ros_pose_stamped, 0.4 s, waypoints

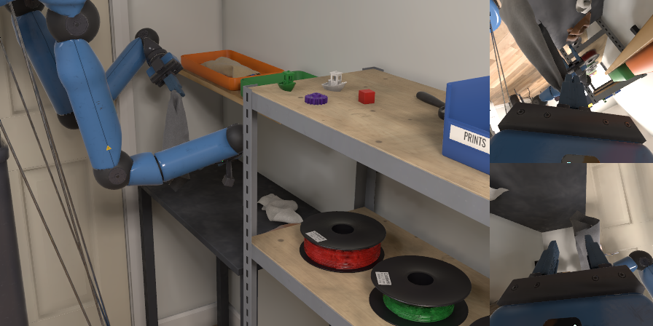R 468 -96 193, 6 82 -57, -100 7 0, 50. L 467 93 348, 8 -82 -57, 68 -38 63, 2. Base. Camera -367 -1725 899, 47 81 -36, 86 -50 0
right_pose: {position: {x: 0.4683, y: -0.0963, z: 0.1927}, orientation: {x: -0.606, y: 0.646, z: 0.316, w: 0.341}}
right_gripper: {position: 0.0504}
left_pose: {position: {x: 0.4666, y: 0.0930, z: 0.3478}, orientation: {x: 0.818, y: 0.342, z: -0.138, w: 0.441}}
left_gripper: {position: 0.0018}
base: {forward: 0.0000, left: 0.0000, turn_left: 0.000}

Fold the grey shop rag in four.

right_pose: {position: {x: 0.4782, y: -0.0783, z: 0.1888}, orientation: {x: -0.638, y: 0.616, z: 0.332, w: 0.321}}
left_pose: {position: {x: 0.4666, y: 0.0930, z: 0.3478}, orientation: {x: 0.818, y: 0.345, z: -0.137, w: 0.440}}
left_gripper: {position: 0.0000}
base: {forward: -0.0002, left: 0.0000, turn_left: 0.000}
